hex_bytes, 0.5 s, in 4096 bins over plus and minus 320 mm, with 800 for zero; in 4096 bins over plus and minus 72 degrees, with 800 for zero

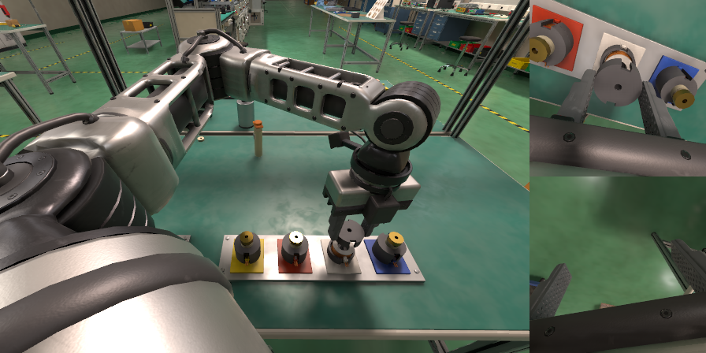R 435 122 -261, 0 100 1, -50 -1 87, 110. L 146 314 217, 0 100 0, 99 0 12, 48. Base. Head 49 41. Camera 403, 0 66 75, 100 0 0

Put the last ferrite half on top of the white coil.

8008008008008008000007FB7FE820804800803988800800800800800
